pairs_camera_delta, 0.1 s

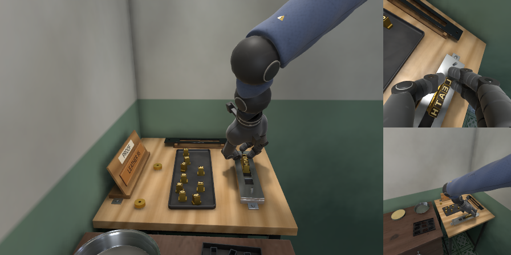R 150 74 799, 8 54 84, 90 -40 18, 7, tips 0 -15 176, 15 11 177, -15 19 179. Base. Camera 406, -1 -93 -36

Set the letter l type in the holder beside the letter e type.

position x=+0 y=+0 z=+0 rotation rx=+0.0 ry=+0.0 rz=-0.1 grip=+11 thumb thumb_x=+0 thumb_y=-6 thumb_z=+0 index index_x=+0 index_y=+7 index_z=+0 middle middle_x=+0 middle_y=+3 middle_z=-1
